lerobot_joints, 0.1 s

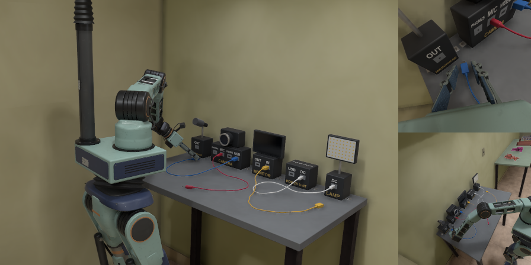R joints -44 78 10 61 100 -52 -56, 633 394 28, 70 -25 -67, -34 -94 0, 40. Torso joints 436. Base. Camera -739 -1266 687, 63 74 -24, 77 -64 3
{"j1.pos": -43.7, "j2.pos": 78.0, "j3.pos": 9.5, "j4.pos": 60.7, "j5.pos": 99.8, "j6.pos": -51.8, "j7.pos": -56.2, "grip.pos": 29, "t1.pos": 435.7, "forward.pos": 0.0, "left.pos": 0.0, "turn_left.pos": 0.0}

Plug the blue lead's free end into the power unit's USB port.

{"j1.pos": -43.8, "j2.pos": 78.6, "j3.pos": 9.4, "j4.pos": 60.4, "j5.pos": 99.5, "j6.pos": -51.5, "j7.pos": -55.8, "grip.pos": 29, "t1.pos": 435.8, "forward.pos": 0.1, "left.pos": 0.0, "turn_left.pos": 0.0}
